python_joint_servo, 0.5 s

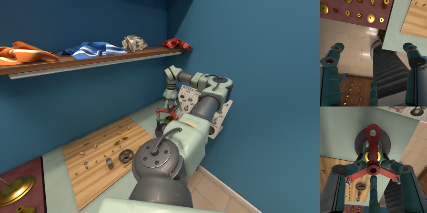R joints 77 128 -81 85 -116 110 -21, 32 -725 217, 0 4 -100, -54 84 3, 41, tips 0 -28 146, 25 14 146, -25 14 146. L joints 110 9 -89 90 -108 116 -47, 451 -29 325, 0 0 -100, 0 -100 0, 142, tips 0 82 147, 71 -41 147, -71 -41 147. Torso joints 378. Base. Head -84 32. Camera 33 -93 634, 9 -84 -53, -99 -10 0
right.servo_j([1.337, 2.239, -1.410, 1.487, -2.019, 1.925, -0.361])
right.gripper.move(0.041)
right.move_thumb(0.000, -0.028, 0.146)
right.move_index(0.025, 0.014, 0.146)
right.move_middle(-0.025, 0.014, 0.146)
left.servo_j([1.928, 0.156, -1.546, 1.568, -1.891, 2.023, -0.814])
left.gripper.move(0.142)
left.move_thumb(0.000, 0.082, 0.147)
left.move_index(0.071, -0.041, 0.147)
left.move_middle(-0.071, -0.041, 0.147)
torso.move(0.378)
base.move(0.000, 0.000, 0.000)
head.move(-1.466, 0.560)

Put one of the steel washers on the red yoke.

right.servo_j([1.306, 2.255, -1.334, 1.512, -2.055, 1.972, -0.364])
right.move_thumb(0.000, -0.029, 0.146)
right.move_index(0.024, 0.015, 0.146)
left.servo_j([1.929, 0.156, -1.546, 1.566, -1.891, 2.023, -0.815])
